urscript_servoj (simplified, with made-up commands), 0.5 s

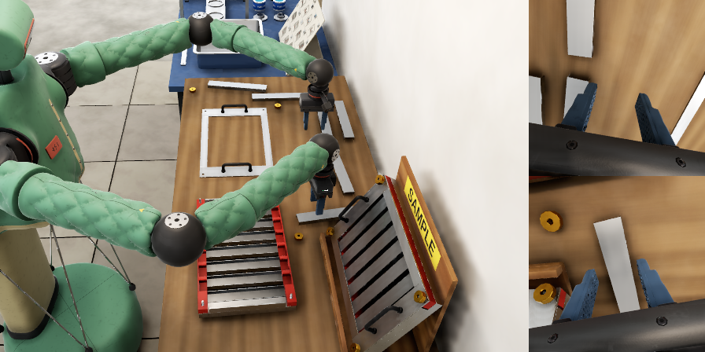R joints 94 28 -96 79 94 -87 39, 922 -105 62, 0 0 -100, -20 98 0, 48. L joints 94 38 -93 78 -87 90 -47, 938 255 90, -1 0 -100, -100 -6 1, 48. Torso joints 578. Base. Camera 746 -1233 1154, 1 75 -66, 100 0 2
right: servoj([1.6387, 0.4937, -1.6725, 1.3812, 1.6330, -1.5110, 0.6810])
right: rq_move(143)
left: servoj([1.6407, 0.6644, -1.6233, 1.3609, -1.5167, 1.5669, -0.8149])
left: rq_move(143)
set_torso([0.578])
set_base([0.000, 0.000, 0.0000])

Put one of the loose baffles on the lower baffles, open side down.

right: servoj([1.6342, 0.4953, -1.6735, 1.3841, 1.6277, -1.5045, 0.6849])
left: servoj([1.6158, 0.6536, -1.6413, 1.1550, -1.5256, 1.5340, -1.0191])
set_torso([0.579])
set_base([0.000, 0.000, -0.0003])
